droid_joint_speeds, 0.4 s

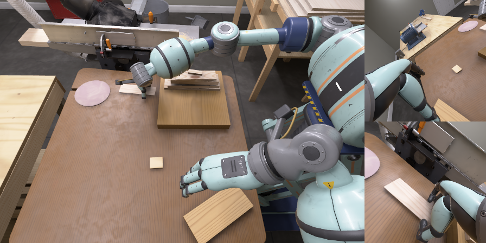R joints 86 9 -98 38 -120 97 -63, 712 -227 2, 2 0 -100, 7 -100 0, 28, tips 15 17 107, 16 78 107, 6 44 69, -10 40 61. L joints 92 61 -62 125 74 -96 59, 485 246 236, 0 0 -100, -100 0 0, 96, tips 15 12 123, 21 -106 124, 4 -106 125, -13 -107 122. Torso joints 406. Camera 563 375 659, -2 -56 -83, -100 1 2

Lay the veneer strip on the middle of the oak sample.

[0.11, 0.03, 0.02, 0.07, 0.04, 0.11, -0.03, 0.86, 0.000, 0.000, 0.000, 0.000, 0.000, 0.000, 0.001, 0.000, -0.010, 0.000, 0.002, -0.010, 0.00, 0.00, 0.00, 0.00, 0.00, 0.00, 0.00, 0.00, 0.000, 0.000, 0.000, 0.000, 0.000, 0.000, 0.000, 0.000, 0.000, 0.000, 0.000, 0.000, 0.000]
